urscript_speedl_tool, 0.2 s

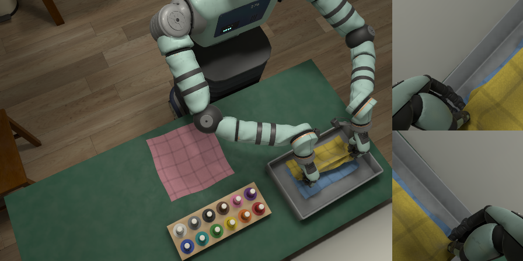R 387 1083 255, 0 100 0, 48 0 -88, 0, tips 13 40 102, 19 47 105, 4 48 104. L 563 1085 350, 0 100 0, -48 -1 88, 0, tips 16 -38 102, 19 -49 104, 4 -39 106. Base. Camera 1152, 1 93 36, 100 -1 0

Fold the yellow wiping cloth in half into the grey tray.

speedl(in_tool([-0.001, 0.037, 0.038, 0.00, 0.00, 0.00]), a=5) # right
rq_move(255) # right
set_thumb([0.000, 0.000, 0.000]) # right
set_index([0.000, 0.000, 0.000]) # right
set_middle([0.000, 0.000, 0.000]) # right
speedl(in_tool([0.001, -0.039, 0.039, 0.00, 0.00, 0.00]), a=5) # left
rq_move(255) # left
set_thumb([0.000, 0.000, 0.000]) # left
set_index([0.000, 0.000, 0.000]) # left
set_middle([0.000, 0.000, 0.000]) # left
set_base([0.000, 0.000, 0.00])
